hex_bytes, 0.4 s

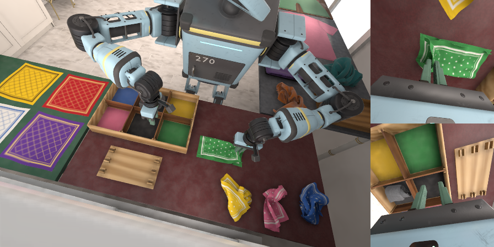R -83 624 387, 1 100 0, -23 0 -97, 30. L 318 725 296, -3 100 1, -98 -4 21, 8. Base. Camera 793, 7 86 51, 100 -9 0

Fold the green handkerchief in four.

800800800800800800BA37FC7BC87880F817801EED800800800
